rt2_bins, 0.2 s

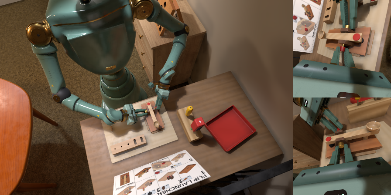R 440 103 54, 1 88 -48, 100 -1 0, 15. L 436 190 66, 55 -46 -69, -78 0 -62, 15. Base. Camera 798 33 1078, -40 10 -91, 33 94 -4

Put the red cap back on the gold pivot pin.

0 128 128 128 128 128 128 255 128 126 128 128 128 128 255 128 128 128
